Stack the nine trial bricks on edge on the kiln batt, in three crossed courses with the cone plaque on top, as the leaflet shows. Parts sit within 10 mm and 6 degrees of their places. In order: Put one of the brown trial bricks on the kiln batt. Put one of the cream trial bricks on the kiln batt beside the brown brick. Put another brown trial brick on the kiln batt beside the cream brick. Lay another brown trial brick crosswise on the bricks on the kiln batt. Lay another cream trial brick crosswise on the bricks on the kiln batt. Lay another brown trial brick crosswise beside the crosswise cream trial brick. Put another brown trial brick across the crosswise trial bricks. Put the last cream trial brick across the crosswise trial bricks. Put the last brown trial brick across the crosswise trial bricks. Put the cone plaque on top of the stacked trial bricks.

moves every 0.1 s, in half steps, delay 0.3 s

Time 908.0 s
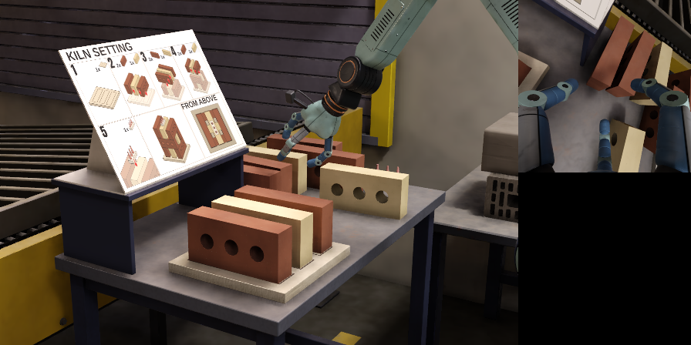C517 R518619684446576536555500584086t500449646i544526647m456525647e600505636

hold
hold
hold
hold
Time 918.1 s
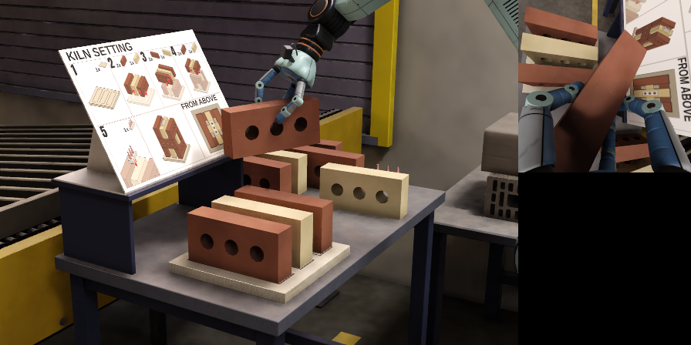C517 R499591652450578463438498578037t500458647i506519640m490516640e599506637

R460500450498464501500
R456504443500466500500
R451508434499468503500
R452518438499478503500
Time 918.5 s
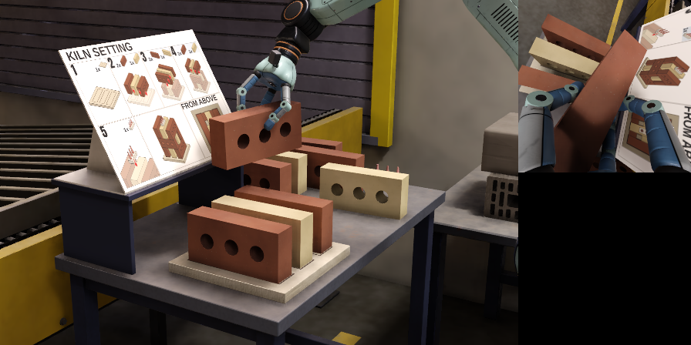C517 R492592642460578453421497561037t500458647i506518640m490516640e589514637

R459526448498488501500i492474488m514478487
R477526470498494501500
R492520490
R503506501i487478486m517480485
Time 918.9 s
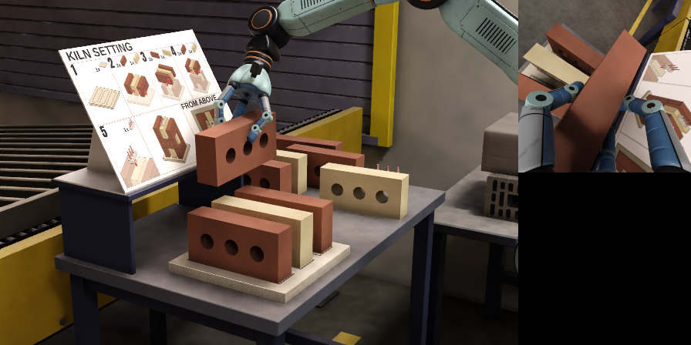C517 R481597629470579446410496544037t500458647i506518640m490516640e577526634

hold
hold
R503490501499500498500
hold
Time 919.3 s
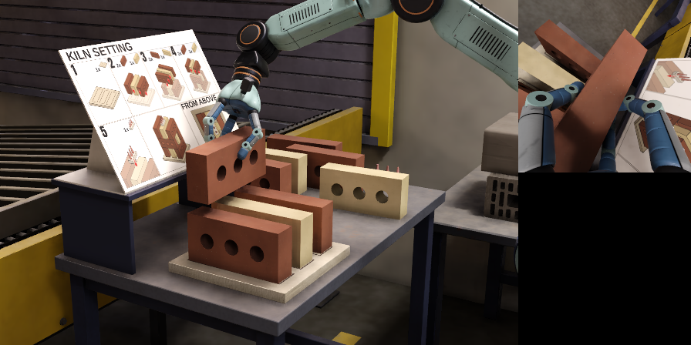C517 R479603626471578445410496542037t500458647i506519640m489516640e576528634

hold
hold
hold
R505488503
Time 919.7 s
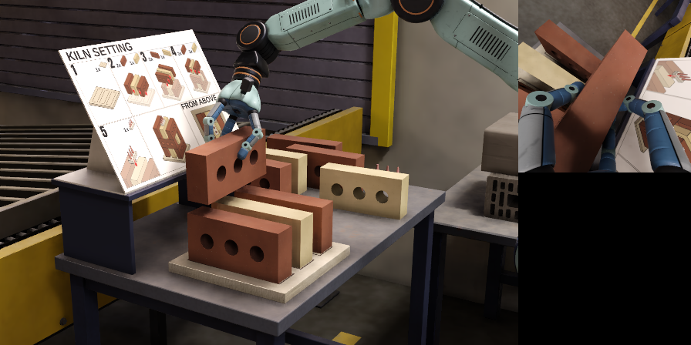C517 R478603626471578445409496542037t500458647i506519640m489516640e575528634

R507488502
hold
hold
hold
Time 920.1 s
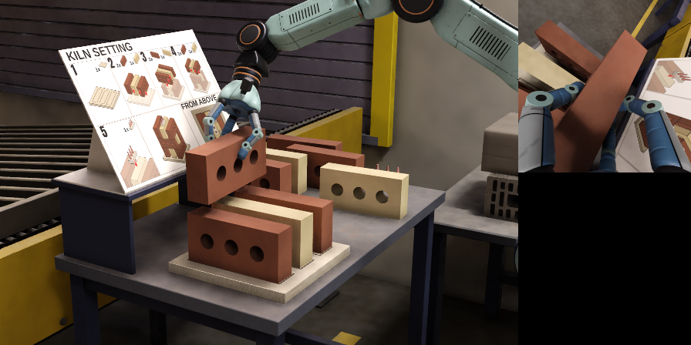C517 R479602626471578445409496542037t500458647i506519640m489516640e576528634

R501502504496498499500
R499514504492498501500
R497520505492498501500
R499516503
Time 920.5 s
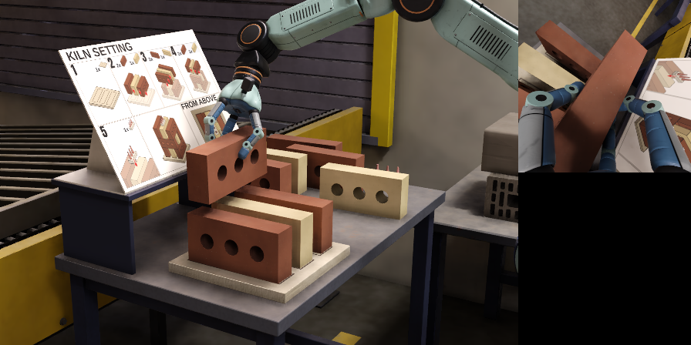C517 R479603626471578444409496542037t500459647i506519640m490516640e575528634

R503512501
R503508501
R503502503
R503498503
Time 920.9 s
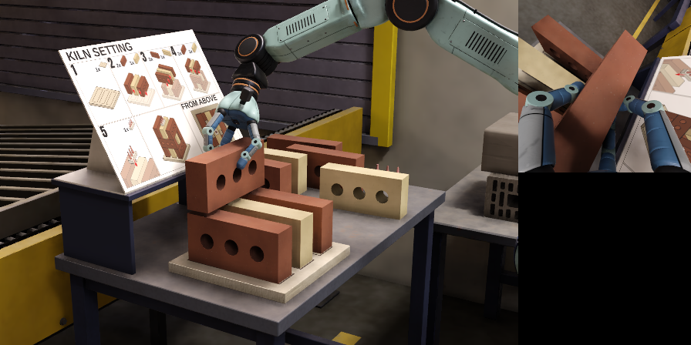C517 R478609626471576441409497541037t500459647i506519640m490516640e573532636

hold
hold
R503492501
hold
hold
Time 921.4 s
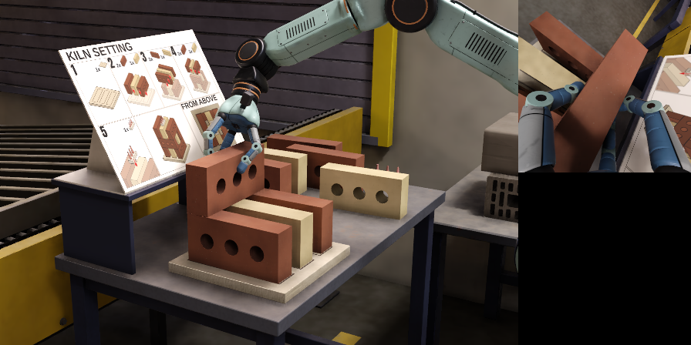C517 R478610626471576441409497541037t500458647i505519640m490517640e573533636

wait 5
Rt500538485i488480487m517481487
R502502499500502500500t500520495i493492495m508491495
R502506499501506502500t500499500i500500501m500500501
R502504499498510501500t500498500i502501501m498501501
R502500499499516498500t500496500i504501500m496501500
R504496499500518500500t500489500i521509503m480508503
R504490499500516500500t500483499i537511505m467511504
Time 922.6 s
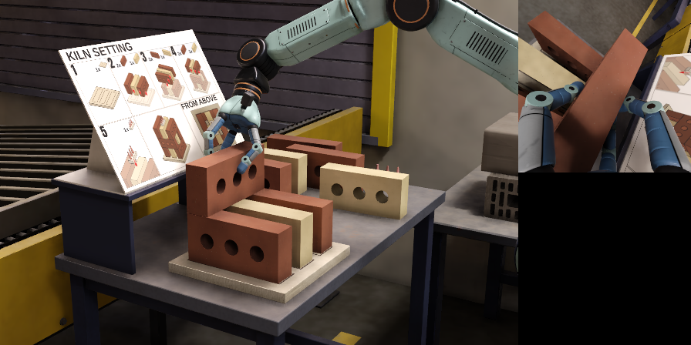C517 R478610626468575442410496544040t500457647i505520640m490518641e574531636

R503478501t500491500i531507505m466508504
R501466502t500501499i519500502m482502502
R504448511t500507500i507497501m495499501
R511440521500500500500m501498501
